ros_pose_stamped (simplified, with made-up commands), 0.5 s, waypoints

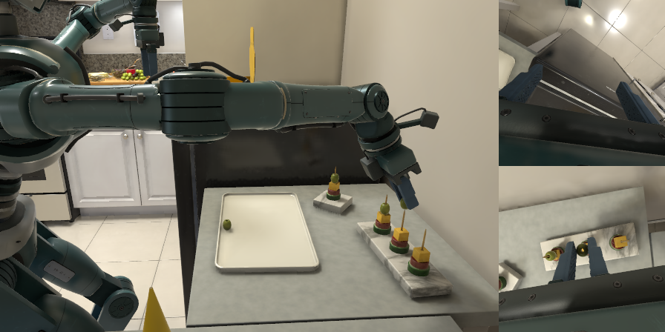R 672 -433 132, 48 -13 -87, -27 -96 0, 18. L 329 229 308, 0 0 -100, 0 100 0, 110. Base. Camera 151 -891 430, 38 86 -35, 92 -40 0
right_pose: {position: {x: 0.6720, y: -0.4326, z: 0.1322}, orientation: {x: 0.957, y: -0.133, z: 0.255, w: 0.034}}
right_gripper: {position: 0.0182}
left_pose: {position: {x: 0.3290, y: 0.2292, z: 0.3079}, orientation: {x: 0.000, y: 1.000, z: 0.000, w: 0.000}}
left_gripper: {position: 0.1100}
base: {forward: 0.0000, left: 0.0000, turn_left: 0.000}

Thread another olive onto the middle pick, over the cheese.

right_pose: {position: {x: 0.6719, y: -0.4326, z: 0.0926}, orientation: {x: 0.957, y: -0.133, z: 0.256, w: 0.035}}
right_gripper: {position: 0.0168}
left_pose: {position: {x: 0.3291, y: 0.2292, z: 0.3079}, orientation: {x: 0.000, y: 1.000, z: 0.000, w: 0.000}}
base: {forward: -0.0002, left: 0.0001, turn_left: 0.000}
